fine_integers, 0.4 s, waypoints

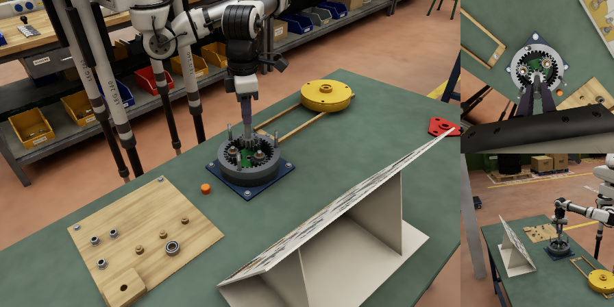R 633 -5 170, 1 0 -100, 82 -57 0, 16. Base. Camera 1132 -438 591, -62 46 -63, 64 76 -8
63252,-542,16962,-27867,-14504,-114,1551,0,0,0

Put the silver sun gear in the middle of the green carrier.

63185,-501,14810,-27979,-14409,-10,735,-12,6,-1
